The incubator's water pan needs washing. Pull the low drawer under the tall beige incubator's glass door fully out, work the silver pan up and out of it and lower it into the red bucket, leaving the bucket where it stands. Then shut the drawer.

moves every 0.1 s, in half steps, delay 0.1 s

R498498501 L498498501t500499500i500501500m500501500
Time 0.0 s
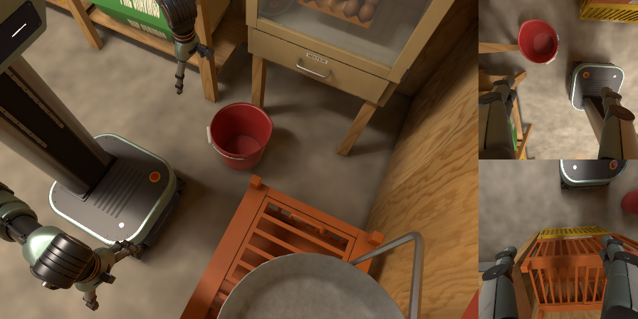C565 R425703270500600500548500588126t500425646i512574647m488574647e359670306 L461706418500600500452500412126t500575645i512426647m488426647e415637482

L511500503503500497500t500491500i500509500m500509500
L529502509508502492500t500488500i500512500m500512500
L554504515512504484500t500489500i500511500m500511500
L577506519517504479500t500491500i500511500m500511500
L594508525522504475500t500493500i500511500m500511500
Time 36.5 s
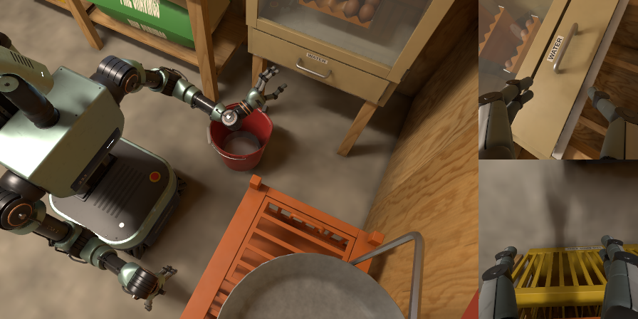C565 R425822270500600500548500588126t500425646i512574647m488574647e359789305 L532757448575466556542591499083t500553645i512453647m488452647e423774461

R501498502 L487498483
hold
hold
hold
hold
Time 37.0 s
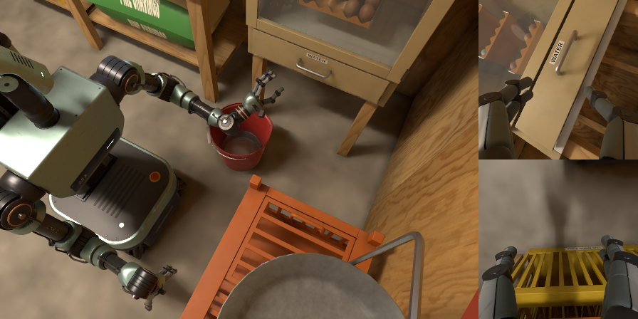C565 R425822270500600500548500588126t500425646i512574647m488574647e359789305 L530757445575466556542591499080t500549645i512453646m488452647e420777457

hold
hold
hold
hold
hold
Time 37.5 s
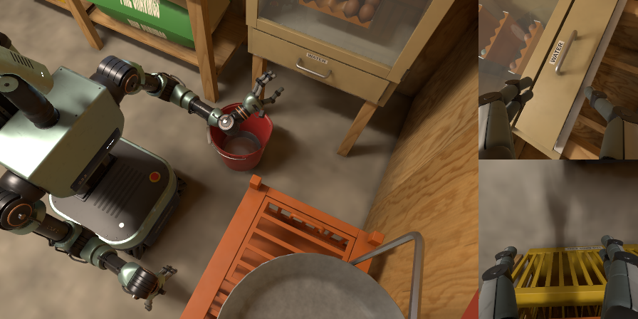C565 R425822270500600500548500588126t500425646i512574647m488574647e359789305 L530757445575466556542591499080t500549645i512453646m488452647e420777457

hold
hold
hold
hold
hold
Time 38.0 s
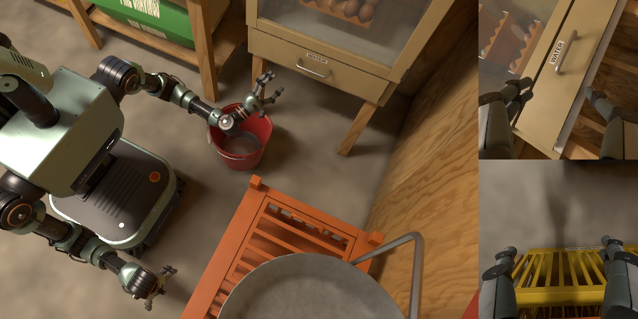C565 R425822270500600500548500588126t500425646i512574647m488574647e359789305 L530757445575466556542591499080t500549645i512453646m488452647e420777457

hold
hold
hold
hold
hold
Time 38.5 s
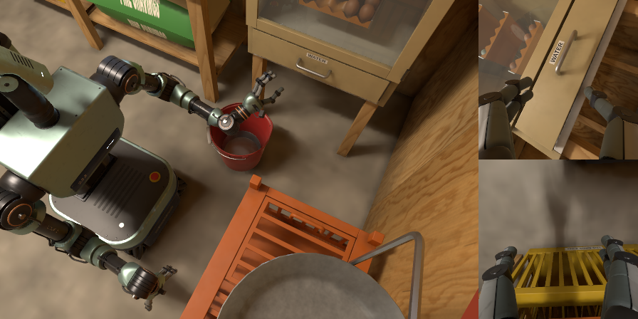C565 R425822270500600500548500588126t500425646i512574647m488574647e359789305 L530757445575466556542591499080t500549645i512453646m488452647e420777457

done
